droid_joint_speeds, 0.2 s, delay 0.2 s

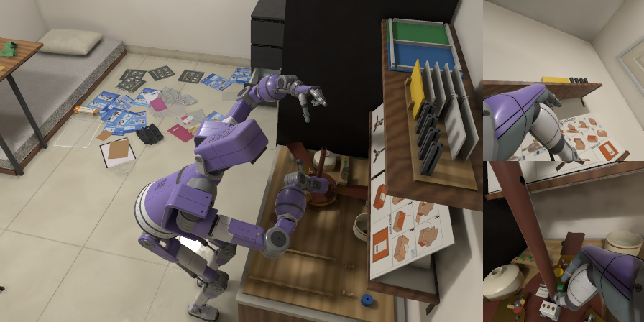R joints 106 4 -82 95 35 -64 111, 518 240 895, -3 66 -75, 100 -1 -5, 12, tips 15 28 124, 15 66 125, 7 44 74, -10 40 66. L joints 127 84 -51 114 133 -29 -2, 458 210 1311, 48 -77 -43, -46 20 -87, 70, tips 16 12 123, 15 -104 124, 6 -44 74, -10 -40 66. Torso joints 327. Base. Camera 454 -946 2181, -17 69 -71, 97 23 -1

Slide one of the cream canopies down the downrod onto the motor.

[0.10, 0.45, 0.13, 0.50, 0.13, 0.00, -0.11, 0.88, 0.000, 0.000, 0.000, 0.001, -0.005, 0.000, 0.000, 0.000, 0.000, 0.000, 0.000, 0.000, -0.01, 0.29, -0.05, 0.35, -1.28, -0.14, 1.29, 0.54, 0.000, -0.035, 0.000, -0.001, 0.019, 0.001, 0.000, 0.000, 0.000, 0.000, 0.000, 0.000, 0.000, 0.000, 0.000, 0.00]
